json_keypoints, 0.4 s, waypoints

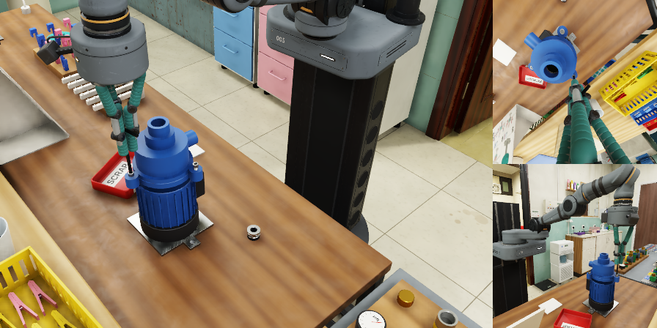R 678 68 223, 1 0 -100, 15 99 0, 4. Base. Camera 1048 639 732, -58 -50 -64, -66 75 1
{"arm": {"points": [676.6, 68.4, 343.1, 676.2, 56.4, 223.1, 679.8, 79.8, 223.1]}, "base": [0.0, 0.0, 0.000]}

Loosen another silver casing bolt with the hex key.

{"arm": {"points": [676.9, 68.0, 340.8, 683.4, 59.9, 220.8, 672.1, 76.4, 220.7]}, "base": [0.0, -0.1, 0.000]}
